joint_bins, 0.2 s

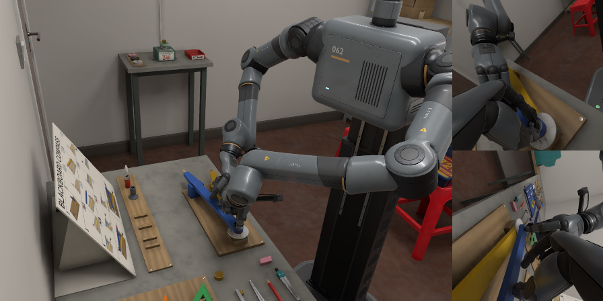R joints -16 62 -41 117 -26 -10 16, 423 -197 82, 63 -11 -77, 31 94 12, 14, tips 21 25 124, 25 67 125, 6 44 75, -13 40 67. L joints 60 27 -80 87 99 -54 -64, 443 -78 77, 0 0 -100, 52 85 0, 3, tips 19 -33 124, 25 -60 125, 6 -45 64, -14 -43 57. Torso joints 753. Camera 1057 527 791, -59 -64 -49, -76 65 6

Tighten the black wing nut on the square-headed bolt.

128 128 128 128 128 128 128 39 128 129 129 128 128 128 128 128 128 128 128 128 128 128 128 128 128 128 128 0 128 128 128 128 128 128 128 128 128 128 128 128 128
